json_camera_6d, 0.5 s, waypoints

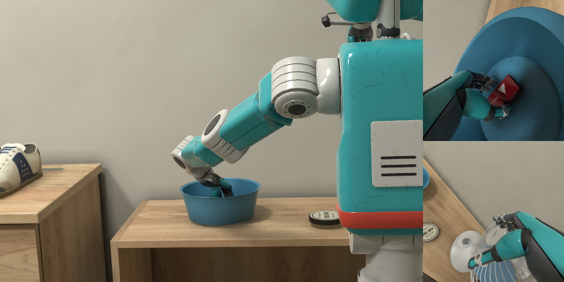R 294 -157 1445, 5 98 17, 11 -17 98, 63, tips 10 -8 81, 14 69 82, 3 70 83, -8 70 80, -19 69 68. L 24 155 1603, 5 98 18, -74 15 -66, 37, tips 10 -9 82, 14 -55 83, 3 -56 83, -8 -58 80, -19 -58 72. Camera 451, -5 -98 -17
{"right": {"position": [0.294, -0.157, 1.445], "rotation": [-0.992, 0.030, 0.121, 0.114, -0.175, 0.978], "gripper": 0.063, "thumb": [0.010, -0.008, 0.081], "index": [0.014, 0.069, 0.082], "middle": [0.003, 0.070, 0.083], "ring": [-0.008, 0.070, 0.080], "little": [-0.019, 0.069, 0.068]}, "left": {"position": [0.024, 0.155, 1.603], "rotation": [0.672, 0.097, -0.734, -0.739, 0.154, -0.657], "gripper": 0.037, "thumb": [0.010, -0.009, 0.082], "index": [0.014, -0.055, 0.083], "middle": [0.003, -0.056, 0.083], "ring": [-0.008, -0.058, 0.080], "little": [-0.019, -0.058, 0.072]}}

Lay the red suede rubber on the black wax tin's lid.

{"right": {"position": [0.294, -0.157, 1.445], "rotation": [-0.992, 0.029, 0.121, 0.114, -0.176, 0.978], "gripper": 0.063, "thumb": [0.010, -0.008, 0.081], "index": [0.014, 0.069, 0.082], "middle": [0.003, 0.070, 0.083], "ring": [-0.008, 0.070, 0.080], "little": [-0.019, 0.069, 0.068]}, "left": {"position": [0.025, 0.165, 1.603], "rotation": [0.672, 0.098, -0.734, -0.739, 0.153, -0.657], "gripper": 0.043, "thumb": [0.010, -0.004, 0.082], "index": [0.014, -0.057, 0.083], "middle": [0.003, -0.058, 0.083], "ring": [-0.008, -0.058, 0.080], "little": [-0.019, -0.059, 0.072]}}
